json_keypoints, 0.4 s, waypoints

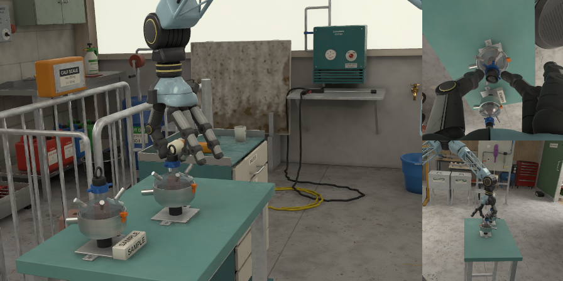R 696 -265 1001, 1 0 -100, -75 66 -1, 35, tips 0 -31 176, 30 110 168, 0 28 178, -30 110 169. Camera 648 967 1302, -3 -97 -22, -100 4 -4
{"arm": {"points": [694.9, -264.5, 1121.5, 716.5, -283.0, 1001.6, 674.8, -246.4, 1001.3], "thumb": [0.0, -30.6, 176.3], "index": [30.3, 110.4, 168.3], "middle": [0.0, 28.2, 178.0], "ring": [-30.3, 109.9, 168.6]}}

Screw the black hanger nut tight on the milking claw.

{"arm": {"points": [695.4, -264.2, 1123.3, 720.8, -277.2, 1003.5, 671.4, -251.3, 1003.2], "thumb": [0.0, -30.8, 175.4], "index": [30.3, 124.1, 157.9], "middle": [0.0, 28.6, 178.3], "ring": [-30.3, 123.5, 157.8]}}
